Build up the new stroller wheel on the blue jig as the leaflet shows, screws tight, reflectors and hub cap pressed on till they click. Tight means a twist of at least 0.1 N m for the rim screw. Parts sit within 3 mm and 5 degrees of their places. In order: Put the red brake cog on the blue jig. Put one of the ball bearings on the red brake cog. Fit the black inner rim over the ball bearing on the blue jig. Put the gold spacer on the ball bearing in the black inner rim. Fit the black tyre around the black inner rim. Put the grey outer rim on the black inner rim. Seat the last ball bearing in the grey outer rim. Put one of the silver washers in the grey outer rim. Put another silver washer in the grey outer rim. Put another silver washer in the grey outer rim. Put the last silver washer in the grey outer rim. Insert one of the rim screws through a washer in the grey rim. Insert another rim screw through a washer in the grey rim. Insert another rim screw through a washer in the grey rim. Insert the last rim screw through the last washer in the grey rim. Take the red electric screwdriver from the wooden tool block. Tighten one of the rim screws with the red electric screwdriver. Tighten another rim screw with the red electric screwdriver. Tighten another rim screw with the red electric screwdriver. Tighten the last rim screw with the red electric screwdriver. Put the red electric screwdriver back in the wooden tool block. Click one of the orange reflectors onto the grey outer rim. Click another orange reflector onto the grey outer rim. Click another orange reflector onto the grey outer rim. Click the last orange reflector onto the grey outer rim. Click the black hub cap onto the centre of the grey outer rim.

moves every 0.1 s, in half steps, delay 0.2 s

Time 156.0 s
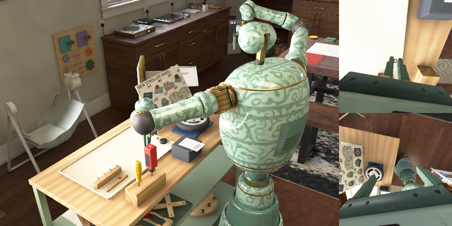C528 R601648719500600500598500478110e668615702 L471733616499600500565500424011e468660546

L571504585500510500500
L571502585500508500500
L570502583502508499500
L573502584502510499500
L573502584500510500500
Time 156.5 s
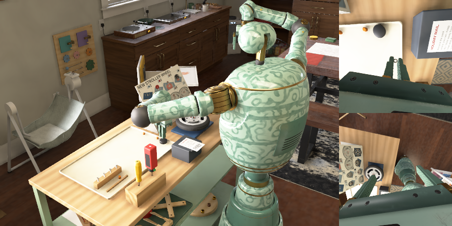C528 R601648719500600500598500478110e668615702 L488734637499600500559500420011e466666572

L573502584500510500500
L573502584502510499500
L573504584502510499500
L573504584502510499500
L570502583503508501500
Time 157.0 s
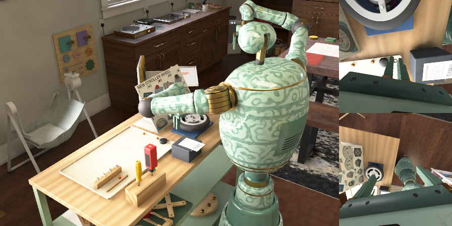C528 R601648719500600500598500478110e668615702 L507735660500600499552500414011e474670600

L571502585503508501500
L571502585502510499500
L569502581502510499500
L559502566502508499500
L543502551503506501500
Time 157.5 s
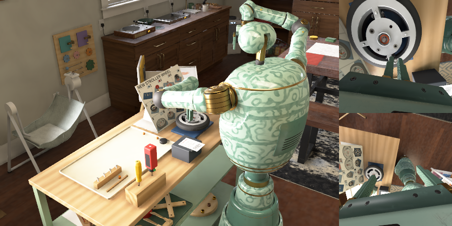C528 R601648719500600500598500478110e668615702 L526736683500600499544499410011e492672623

L522500527
hold
hold
hold
hold
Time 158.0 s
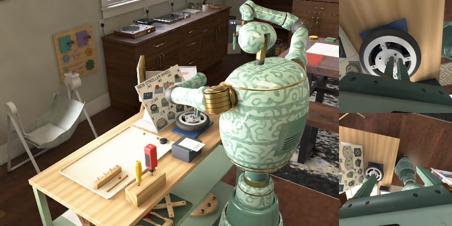C528 R601648719500600500598500478110e668615702 L534736692499600500541500409011e500672629

hold
hold
hold
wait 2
L509506505
L517514510499500498500
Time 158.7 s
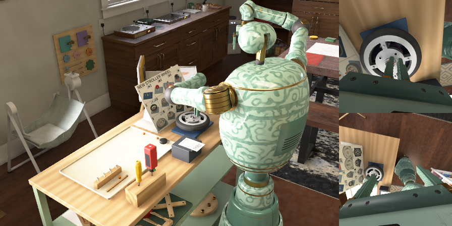C528 R601648719500600500598500478110e668615702 L534736692500600500541501409011e499672628

L515518509
L506516504
L500510500
hold
hold
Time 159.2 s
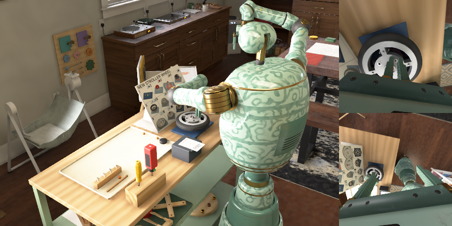C528 R601648719500600500598500478110e668615702 L536740694500600500541500409011e503674630

hold
L502498499
L504498498500500500506
hold
hold
hold
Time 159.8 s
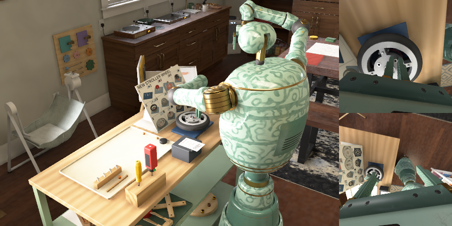C528 R601648719500600500598500478110e668615702 L536740694500600500541500409011e503674630

hold
hold
L499494498
L496470495
L489446489
L466452467500498500500
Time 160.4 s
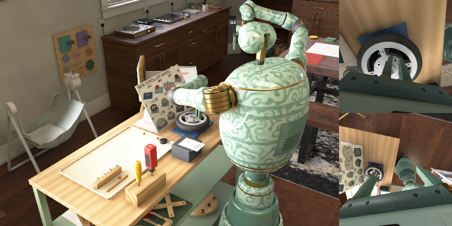C528 R601648719500600500598500478110e668615702 L536737693500600500541500409017e502673630

L441470443500496500500
L424486428498496501500
L420496425498496501500
L423500426497494499500
L422502424497494499503
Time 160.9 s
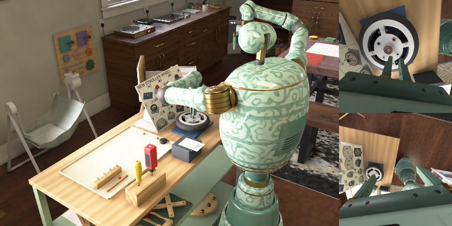C528 R601648719500600500598500478110e668615702 L521730679500600501544501410017e485668616

L422502424500496500500
L420502425500496500500
L420502425497494499500
L422502422
L425502425498496501500
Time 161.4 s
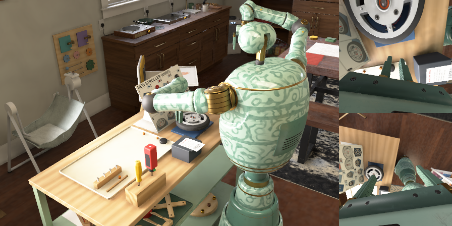C528 R601648719500600500598500478110e668615702 L500730659500600501548501412020e471667593

L423500426498494501500
L421500427
L420500425500496500503
L422502424500494500500
L422500424
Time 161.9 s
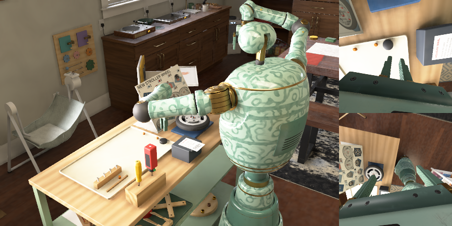C528 R601648719500600500598500478110e668615702 L480731640500600500551500414023e466665569

L423500426498496501500
L421500427498494501500
L423500426
L423500426500496500500
L423500426500494500500
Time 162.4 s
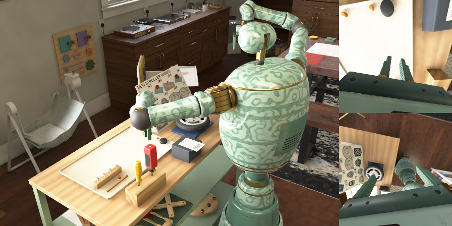C528 R601648719500600500598500478110e668615702 L459731620500600500555500417023e467661549

L423500426500494500503
L423500426
L424502428498496501500
L426512429499494503500
L433524433501494502500
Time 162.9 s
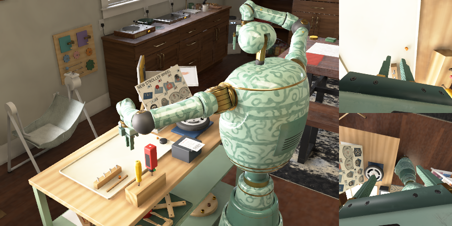C528 R601648719500600500598500478110e668615702 L440731602501600500558500419026e470658538

L453538455
L477544477
L492530492498500501500
hold
hold
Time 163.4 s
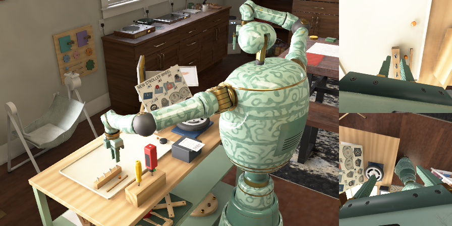C528 R601648719500600500598500478110e668615702 L428740589500600500561500421026e471659537

hold
hold
hold
hold
L502510499
L502520499
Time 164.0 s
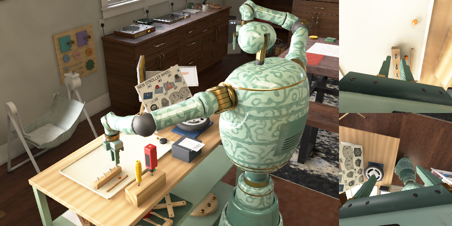C528 R601648719500600500598500478110e668615702 L428740590500600500561500421026e471659537

L501524497
L500520500
L502512499
hold
hold
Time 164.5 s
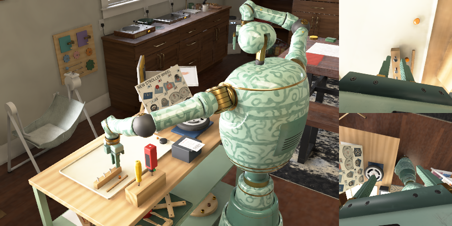C528 R601648719500600500598500478110e668615702 L428745589500600500561500421026e471661539

hold
L500500500500500500474
hold
hold
hold
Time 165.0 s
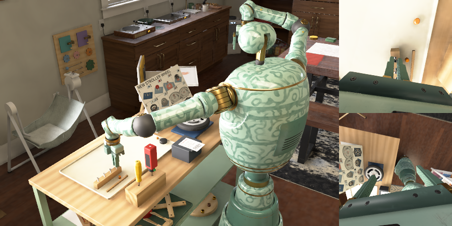C528 R601648719500600500598500478110e668615702 L428745589500600500561500421010e471661538

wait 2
L500478500
L500456500
L500442500
L503436501
L508422509500500500500
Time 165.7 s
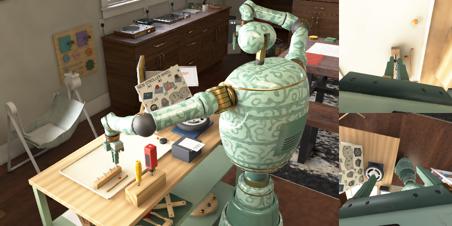C528 R601648719500600500598500478110e668615702 L428738589500600500561500421009e471658536

L517412519
L539430542500496500500
L560460564500494500500
L572484578499494498500e487504531
L574498582501494497500e484506544
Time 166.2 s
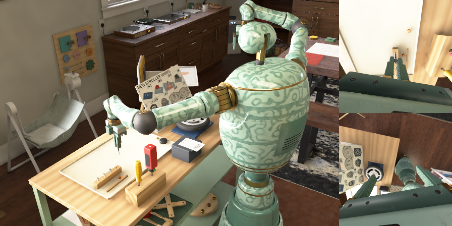C528 R601648719500600500598500478110e668615702 L437720600499600500563501422009e471655535

L576504583e484508548
L576506581500496500500
L576504581500494500500
L576504581500494500500
L576504581502494499500
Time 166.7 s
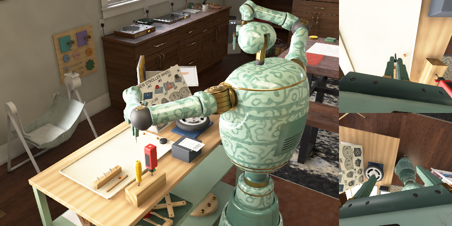C528 R601648719500600500598500478110e668615702 L455721620499600500566500425009e467658549

L576504581502494499500
L576504581
L575504579500496500500
L576504581500494500500
L573504580502494499500
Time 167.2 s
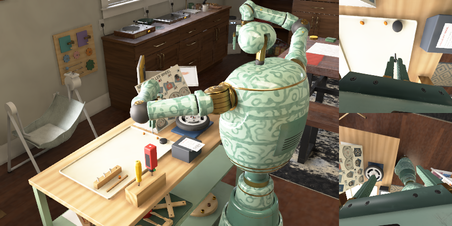C528 R601648719500600500598500478110e668615702 L477722644499600499570500429009e465661571

L575504579502494499500
L576504581502494499500
L575502579503496501500
L576502581503496501500
L575504579502494499500
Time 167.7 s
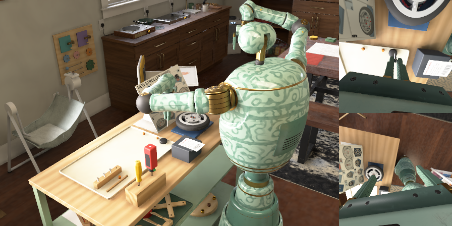C528 R601648719500600500598500478110e668615702 L495723664500600500574500432009e471663596

L576504581502494499500
L575504579503494501500
L576502581501494502500
L573502580502496499500
L572502578502496499500
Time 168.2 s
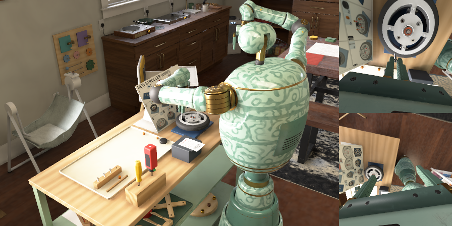C528 R601648719500600500598500478110e668615702 L517725688499600499578500437009e486664620

L560504564503496501500
L544502549503496501500
L524500525
L506500508
hold
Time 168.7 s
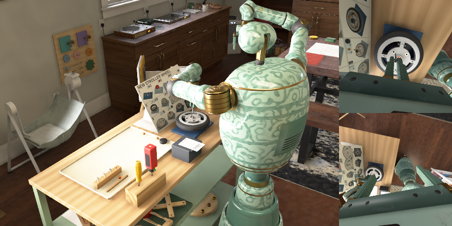C528 R601648719500600500598500478110e668615702 L529725701499600500579500439009e503664633

hold
hold
hold
hold
hold
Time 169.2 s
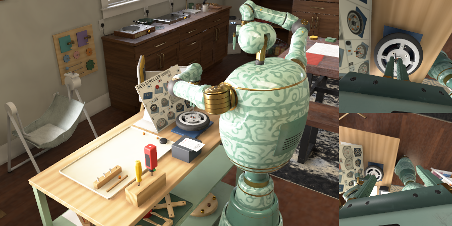C528 R601648719500600500598500478110e668615702 L529725701499600500579501439009e503664633

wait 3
L497502499
L495504498
L492506497
L493508499
L495508498
L497508497
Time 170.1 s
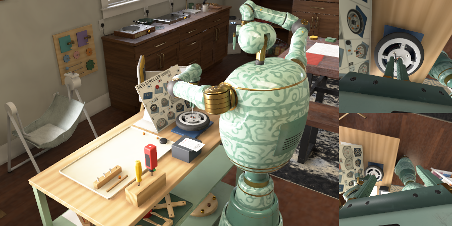C528 R601648719500600500598500478110e668615702 L527727701499600500579501439009e503665633

L497508497
L497510499
L500510500
L502510499
L500510500
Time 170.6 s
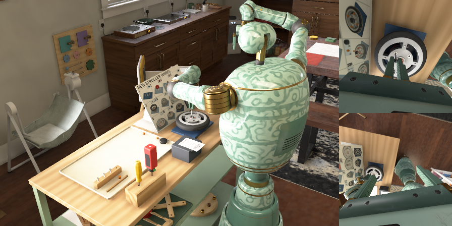C528 R601648719500600500598500478110e668615702 L526729700499600500579500439009e503667632

L499510498
L499510498
L500510500
L500510500
L502508499
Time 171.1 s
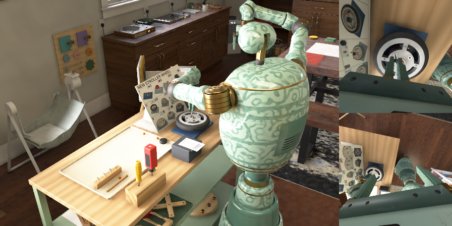C528 R601648719500600500598500478110e668615702 L526732700499600500579501439009e504669632

L499510498
L499510498
L500510500
L500508500
L502510499
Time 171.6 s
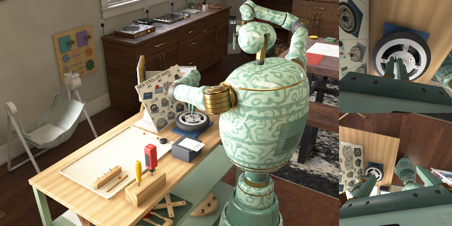C528 R601648719500600500598500478110e668615702 L526735700499600500579500439009e504670632

L501510497
L501510497
L500510500
L500510500
L502508499
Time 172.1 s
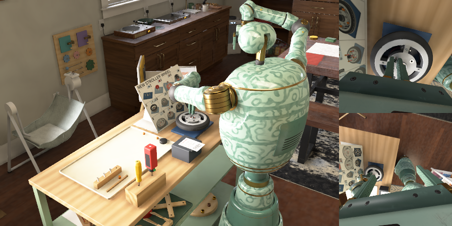C528 R601648719500600500598500478110e668615702 L526739700499600500579501439009e505672632

hold
L502498499
hold
hold
hold
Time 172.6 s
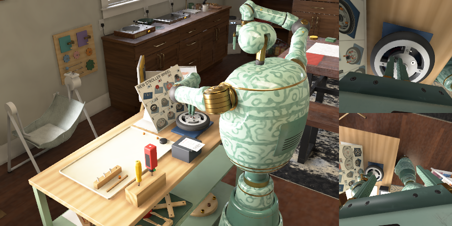C528 R601648719500600500598500478110e668615702 L526739700499600500579501439009e505672632

hold
hold
L500498500
L500498500500500500510
L498498501500500500506
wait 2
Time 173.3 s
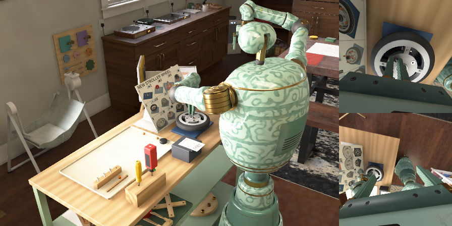C528 R601648719500600500598500478110e668615702 L526739701499600500579500439015e505672632

L498494496
L494470492
L486448482
L462456457
L438478431
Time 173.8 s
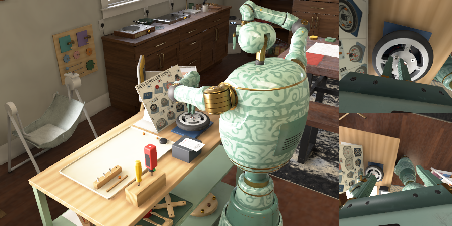C528 R601648719500600500598500478110e668615702 L525733699499600500579501439015e501669631

L425496416
L425500415497500499503
L427502414
L427502416
L425502415
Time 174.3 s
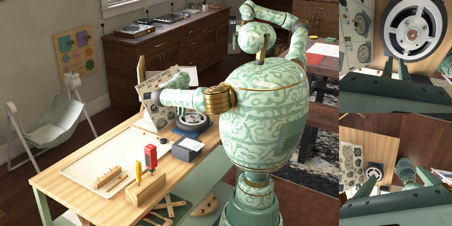C528 R601648719500600500598500478110e668615702 L507730679499600501579501439015e480668611

L425502415499500498504
L424502413
L427502414
L427502414
L425502415
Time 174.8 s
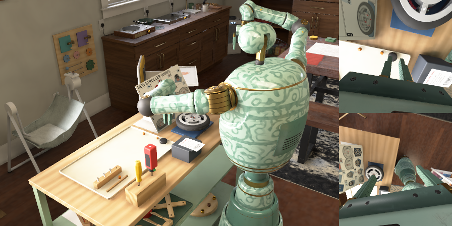C528 R601648719500600500598500478110e668615702 L487731656500600501579501439019e469667586

L425502415
L425500415498500501503
L427500416
L428500418
L428500418
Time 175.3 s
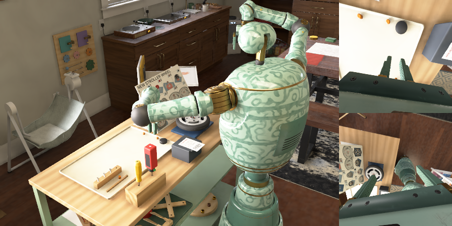C528 R601648719500600500598500478110e668615702 L465731631500600501579501439022e466664562

L425502416
L425500416
L427500416498500501503
L427500416
L427500416500500500500
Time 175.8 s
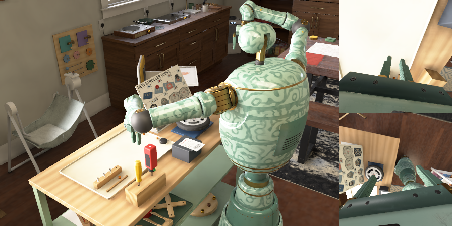C528 R601648719500600500598500478110e668615702 L446731609500600500579500439025e469660543

L426500418
L428502418
L429512419
L436522425
L454538448
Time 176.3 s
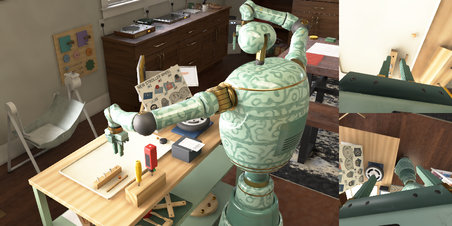C528 R601648719500600500598500478110e668615702 L427733587500600500579500439025e472657534

L478544473
L492532491498500501500
hold
hold
hold
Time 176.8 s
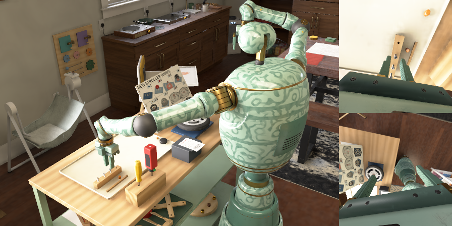C528 R601648719500600500598500478110e668615702 L422741582500600500579500439025e471659536

hold
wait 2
L500518500
L500534500
L502528499
hold
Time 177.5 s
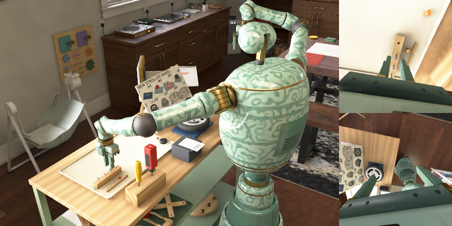C528 R601648719500600500598500478110e668615702 L422743582500600500579500439025e471660537

L502500499
hold
L500500500500500500475
hold
hold
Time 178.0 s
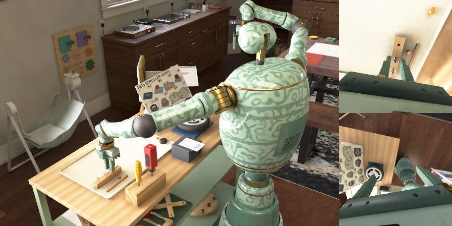C528 R601648719500600500598500478110e668615702 L422746582500600500579500439023e471661537

hold
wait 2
L502478499
L502456499
L502442499
L503438501
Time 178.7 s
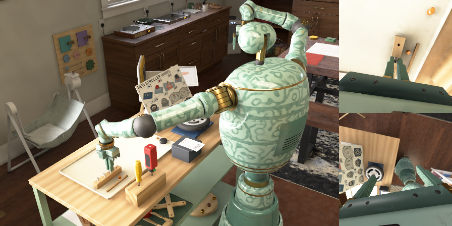C528 R601648719500600500598500478110e668615702 L422743582500600500579500439010e471659536

L507422506
L514412518
L537428541
L557458563
L570482577
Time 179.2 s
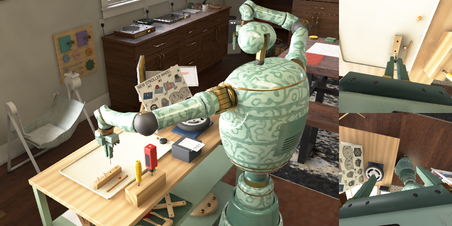C528 R601648719500600500598500478110e668615702 L424723584499600500579501439010e473654532

L571498581e486506530
L575504584
L574504582
L576506581
L573504580
